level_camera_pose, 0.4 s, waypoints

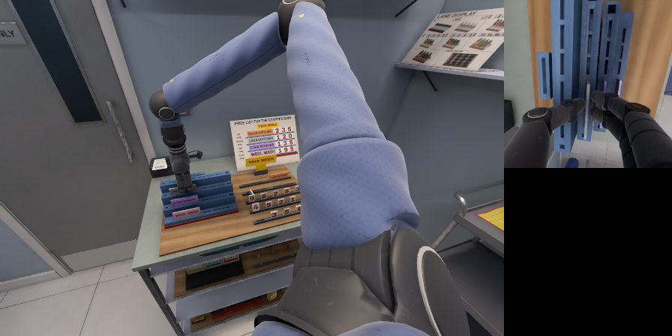R -277 513 641, -4 99 12, 30 12 -95, 8, tips 0 -16 176, 15 14 178, -15 15 178. Base. Head -51 33. Camera 1516, 0 55 83, 100 0 0
R431628410496599512530512405008t500500500i500500500m500500500 B500500500 E500500

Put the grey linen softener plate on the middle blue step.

R431627411493597522529524407009i500501500
